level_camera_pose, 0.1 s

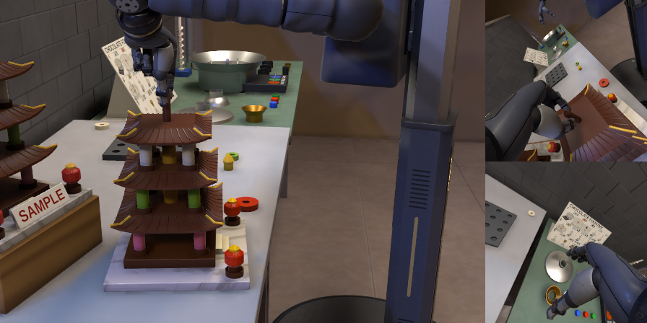R 36 224 1893, 0 100 0, -95 0 32, 96, tips 15 -12 123, 21 106 124, 4 106 125, -13 107 122, -28 104 102. L -127 244 1006, 1 99 11, -9 11 -99, 5, tips 16 -33 124, 17 -61 126, 6 -45 63, -10 -43 56, -22 -41 51. Base. Camera 540, 0 34 94, 100 0 0
R509556723500600500405500532096t500500500i500500500m500500500r500500500l500500500 L468561502501599511491511401005t500500500i500500500m500500500r500500500l500500500 B500500500

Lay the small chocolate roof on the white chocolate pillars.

L468561502501599511491511401013t499505500i500495500m500501504r501502503l501502502
